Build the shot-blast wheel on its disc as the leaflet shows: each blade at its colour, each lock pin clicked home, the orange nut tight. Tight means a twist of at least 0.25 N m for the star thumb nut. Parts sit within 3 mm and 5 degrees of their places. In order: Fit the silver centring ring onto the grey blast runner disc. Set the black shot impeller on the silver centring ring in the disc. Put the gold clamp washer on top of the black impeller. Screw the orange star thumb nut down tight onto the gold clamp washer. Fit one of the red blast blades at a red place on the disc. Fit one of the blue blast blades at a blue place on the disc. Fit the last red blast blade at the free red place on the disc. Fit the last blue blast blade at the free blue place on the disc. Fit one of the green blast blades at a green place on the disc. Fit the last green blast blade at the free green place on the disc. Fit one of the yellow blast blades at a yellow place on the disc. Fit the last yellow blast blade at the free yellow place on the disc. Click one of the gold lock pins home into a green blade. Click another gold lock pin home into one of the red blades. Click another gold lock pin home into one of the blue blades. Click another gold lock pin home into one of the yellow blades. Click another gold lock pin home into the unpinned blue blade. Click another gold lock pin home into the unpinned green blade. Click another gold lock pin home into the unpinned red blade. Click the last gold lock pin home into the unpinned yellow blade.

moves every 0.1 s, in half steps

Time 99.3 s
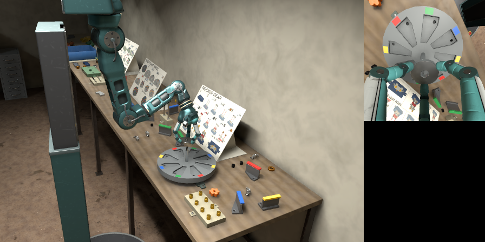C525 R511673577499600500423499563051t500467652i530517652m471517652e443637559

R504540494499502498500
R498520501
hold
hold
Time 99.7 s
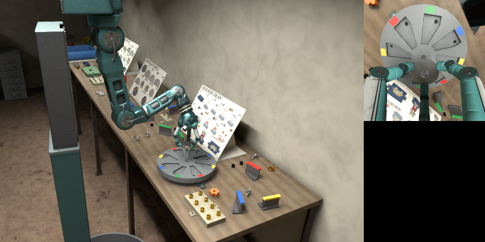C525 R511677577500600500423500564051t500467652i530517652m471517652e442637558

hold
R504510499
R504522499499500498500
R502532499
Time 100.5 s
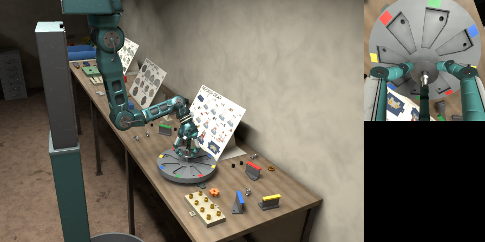C525 R512691577500600499423501564051t500467652i530517652m471517652e440638557

R500546500
R500534500
R500522500
R500510500
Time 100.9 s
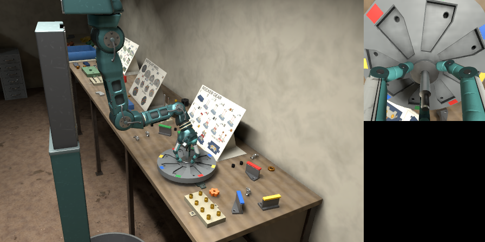C525 R512698577500600499423501563051t500467652i530517652m471517652e440638557

hold
R500500500
hold
Rt500514495i482490493m518490493
Rt500505498i494497498m506497498
Rt500499500i501500500m499500500
Rt500499500
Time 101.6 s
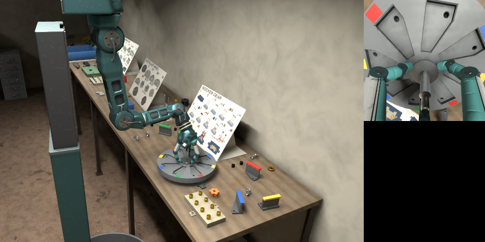C525 R512698577500600499423501564053t500465652i531518652m470517652e440638557

Rt500499500i501501500m499501500
R500500500t500498500i501501500m498501500
Rt500494500i505503500m495503500
Rt500494500i505503500m495503500
Ri503502500
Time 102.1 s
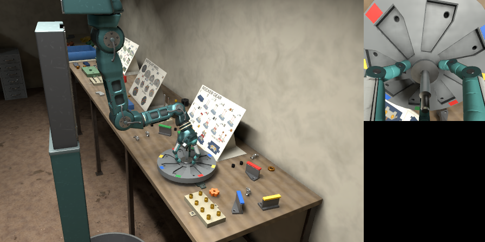C525 R512698577501600499423501564064t500459652i535520652m465520652e440638557

hold
R500496500
R498476501501500502500
R498452501
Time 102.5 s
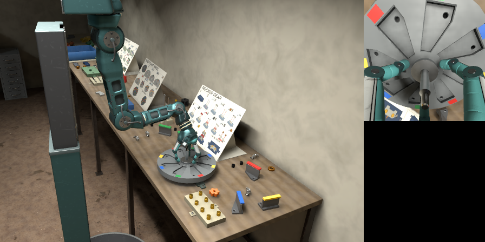C525 R512696577500600500423500564067t500458652i536521652m464521652e440638557

R500424500
R500404500502500499500
R503388501506502498500
R506382498509506496500
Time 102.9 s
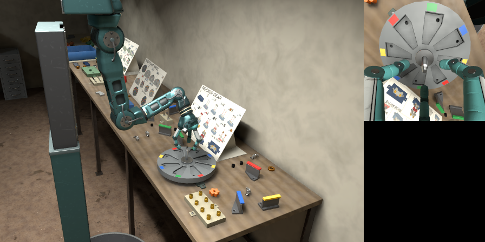C525 R512675577501600502423500564067t500458652i536521652m464521652e442637558

R514384491520516490500
R522388483533526485500
R526402478542532480500
R529420474545534479500
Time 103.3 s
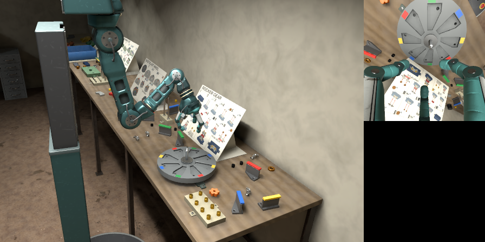C525 R516651575514596524435491575067t500458652i536521652m464521652e448636558

R533434475547538478500
R534444477548540480500
R534452477547540482500
R533454475548540484500
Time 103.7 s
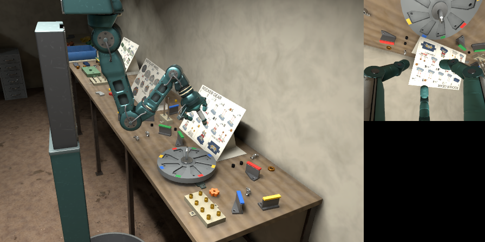C525 R524638570538579548456469585067t500458652i536521652m464521652e450636554

R533456475548542486500
R533458473549542488500
R533458473550540492500
R533460473549540494500
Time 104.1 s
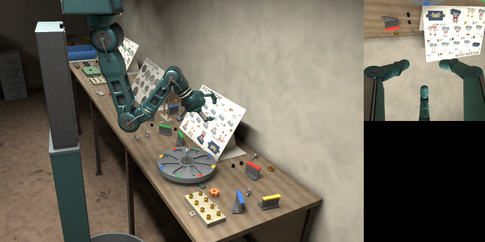C525 R532628565561554558479441578067t500458652i536521652m464521652e451636550

R534462472549542494500
R533464473548540497500
R527470475544536498500
R523476476539530500500
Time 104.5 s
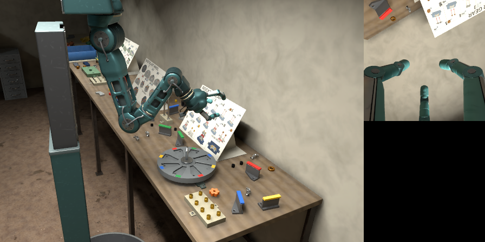C525 R540619559579533553498417555067t500458652i536521652m464521652e452635548

R517484483529522502500
R511490489520516501500
R506494493
R501498497502502499500
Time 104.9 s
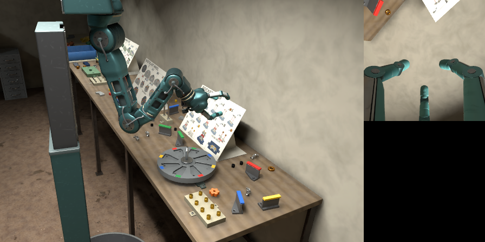C525 R543616556584526547505409541067t500458652i536521652m464521652e453635547

hold
R499500503500500500500
hold
hold
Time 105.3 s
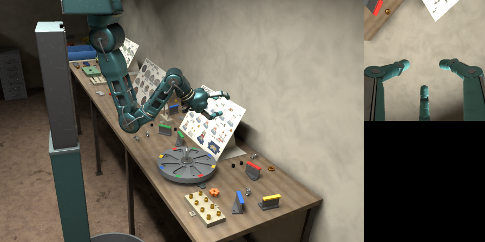C525 R543616556585525547505409541067t500458652i536521652m464521652e453635547

B499500504
B496500512
B493500521
B491500529
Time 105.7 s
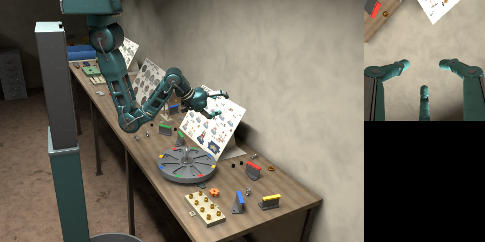C525 R541617560583526550504409541067t500458652i536521652m464521652e451635547

B489500537
R498500501 B486499544
B484499551
B482499557
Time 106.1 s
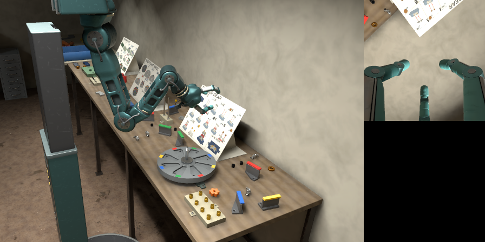C525 R533617574576525560498409541067t500458652i536521652m464521652e445635550

R498498501 B480499562
B478499568
B477498572
R500500500 B476498576
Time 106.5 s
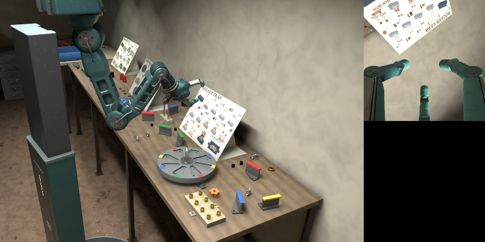C525 R515616594562525574490409540067t500458652i536521652m464521652e435635553

B476498577
B475498579
B474498581
B474498581
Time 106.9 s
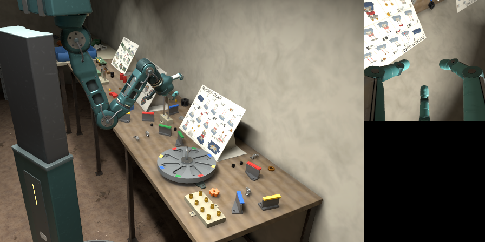C525 R491616613542525587480409536067t500458652i536521652m464521652e422635553

B475498580
B475498578
B476498575
B477498572
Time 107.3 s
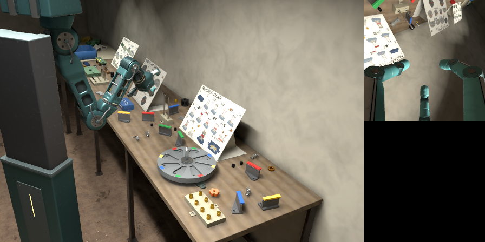C525 R462616625520525595472409530067t500458652i536521652m464521652e410635550

B479498568
B480498563
B482498558
R502500499 B483499551
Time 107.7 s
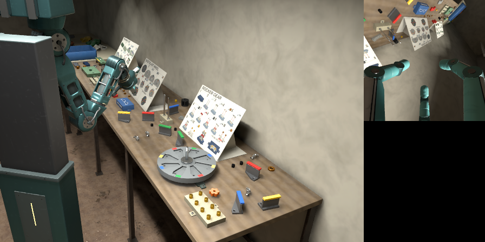C525 R437616629500525597467409524067t500458652i536521652m464521652e401635546

B486499544
B488499538
B491499531
B493499523
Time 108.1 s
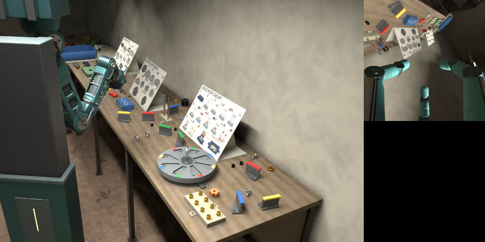C525 R422616629489525596464409520067t500458652i536521652m464521652e396635542

B496499514
R503500501 B498499507
B502499507
B507499515
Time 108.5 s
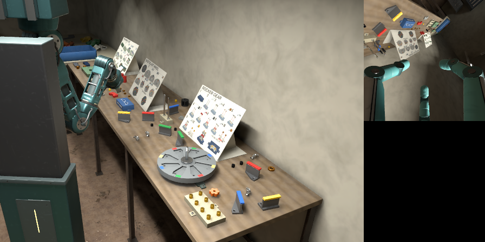C525 R419616629486525596464409519067t500458652i536521652m464521652e395635542

R501502502 B513499527
R498502505 B519500539
B524500550
R496502506 B528501559
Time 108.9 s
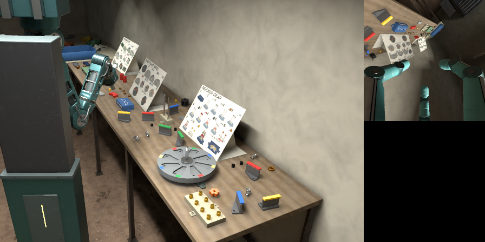C525 R409616638479525594462409516067t500458652i536521652m464521652e392635551

B532502569
B536502575
B538503579
R496502501 B540503584
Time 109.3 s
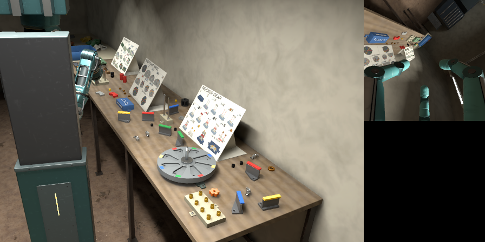C525 R382616655461525589460409509067t500458652i536521652m464521652e381635567

B541504584
B541504584
B541504582
B540504578
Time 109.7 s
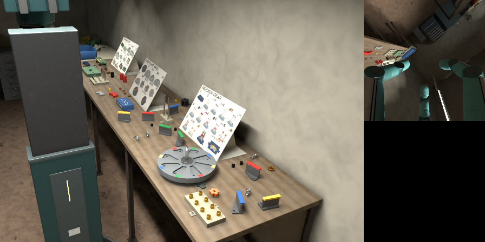C525 R338617669439525575459409497067t500458652i536521652m464521652e364635582

R499498498 B537504573
B534503566
B531503558
B527502550
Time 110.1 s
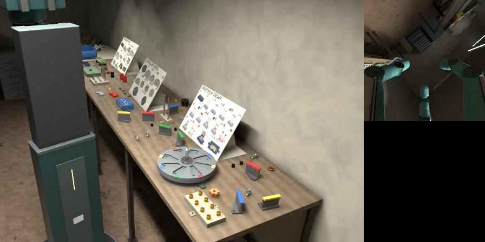C525 R304617672424526560460409489067t500458652i536521652m464521652e347635592

R504498499 B521502539
B516502529
B511502519
B505501509
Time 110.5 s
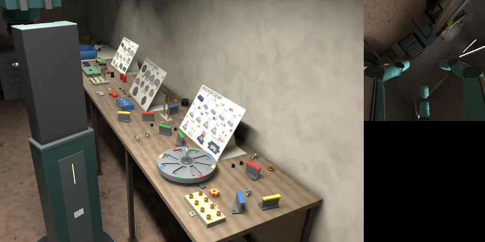C525 R287616671419526553462409485067t500458652i536521652m464521652e338635596

R504500499 B503501500
B505501493
R502500499 B509501487
B513501481
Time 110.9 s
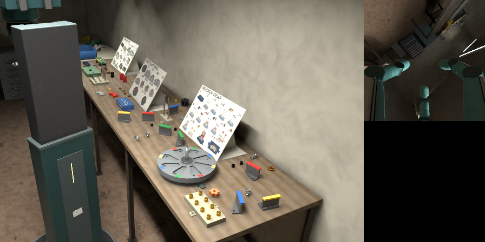C525 R288616673419525554462409485067t500458652i536521652m464521652e337635597

B518501474
R498502505 B522501467
B526500460
B530500453
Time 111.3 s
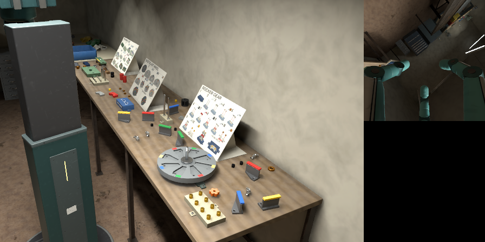C525 R289616683423525559461409488067t500458652i536521652m464521652e333635605

R503500501 B534499448
B538499442
B542498438
B545497433
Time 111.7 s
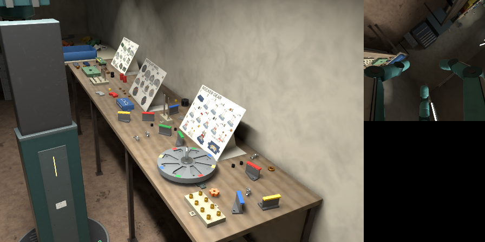C525 R298616705434525571459409495067t500458652i536521652m464521652e329635620

B548497429
B551496427
B553496424
B556495421
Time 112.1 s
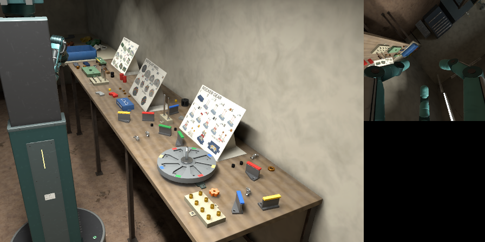C525 R312616727448525581459409502067t500458652i536521652m464521652e327635641

B558494419
B560494419
B561494419
R503500501500502500500 B562494418
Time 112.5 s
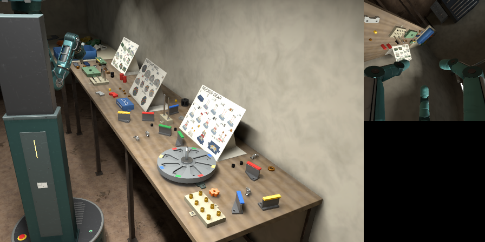C525 R340616756472525593461409513067t500458652i536521652m464521652e330635666

B563494417
B564494418
B564494418
B564494418
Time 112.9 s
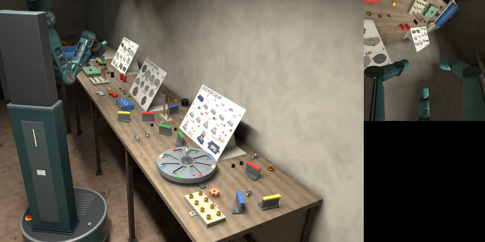C525 R373616775498525597466409523067t500458652i536521652m464521652e340635691

B563494419
B563494420
R503500497 B562494421
B561494422
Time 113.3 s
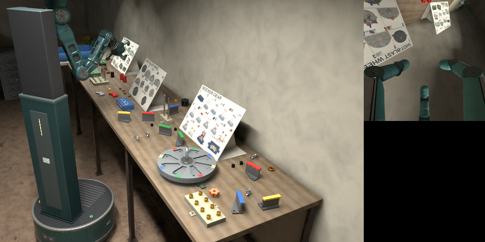C525 R409616785523525594473409531067t500458652i536521652m464521652e355635712

B558495425
B557495428
B555495429
B552495433
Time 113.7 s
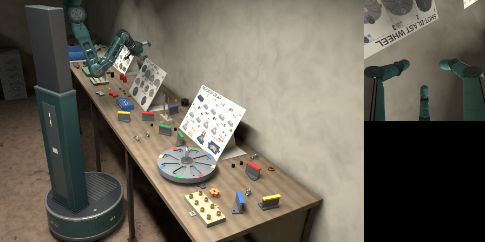C525 R444616786544525586481409537067t500458652i536521652m464521652e374635728

B550496438
B548496443
B544497446
B541497451
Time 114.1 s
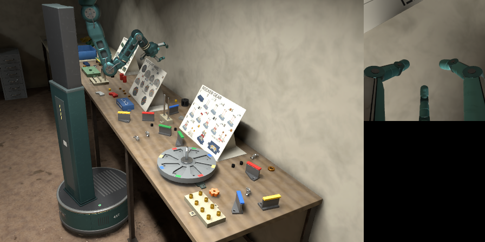C525 R473617780560526575489409540067t500458652i536521652m464521652e393635737

R497498499 B537498457
R497498499 B534498461
B530498466
B526499472
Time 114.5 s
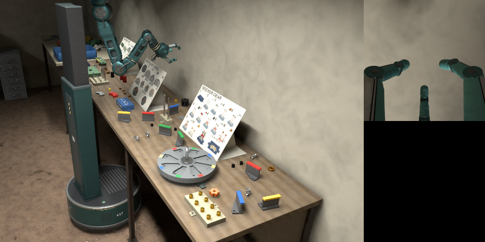C525 R492617772571526566495409541067t500458652i536521652m464521652e407635741

B522499478
B517499483
R496498501500498500500 B513499487
B509499491
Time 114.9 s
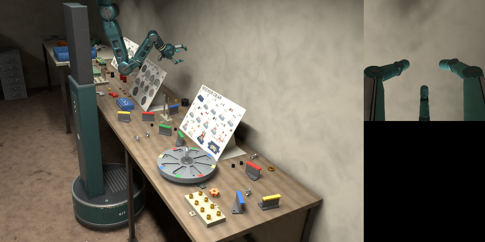C525 R501617769575526562497409541067t500458652i536521652m464521652e415635743

B505499495
hold
hold
hold
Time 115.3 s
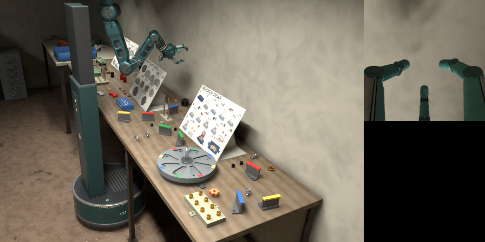C525 R503616769575526561498409541067t500458652i536521652m464521652e416635744

hold
hold
hold
hold
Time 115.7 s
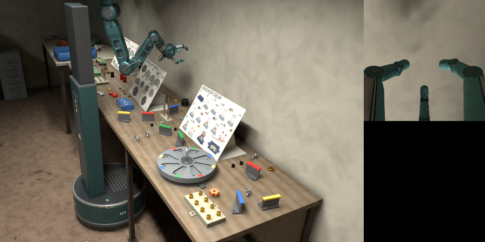C525 R503616768575526561498409541067t500458652i536521652m464521652e416635743

hold
hold
R505514496507508508500t500495500i505503500m495503500 B500500500
R514530491518516519500t500494500
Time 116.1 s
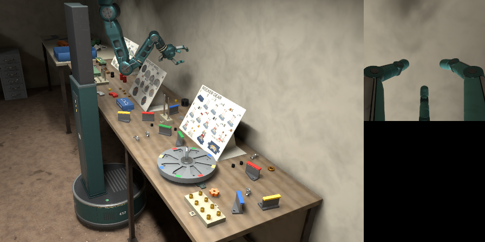C525 R504619768576526559503407537072t500455652i539522652m461522652e416635743

R520546486528524528500
R526558484534530534500
R527566481537534537500
R528566479538536539500
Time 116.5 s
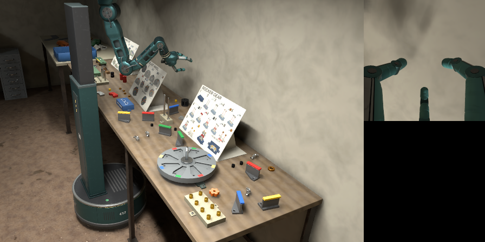C525 R509632764581534548534406508078t500452652i541524652m459524652e416635743

R526566479537536542500
R525564482535536542500
R523564483535536542500
R519564482534536545500
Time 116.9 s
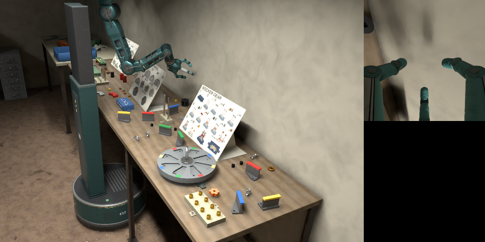C525 R515647759579549537560425471078t500452652i541524652m459524652e420634741

R515564482532534546500
R508564486531534548500
R501562491529534549500
R495560498529532549500
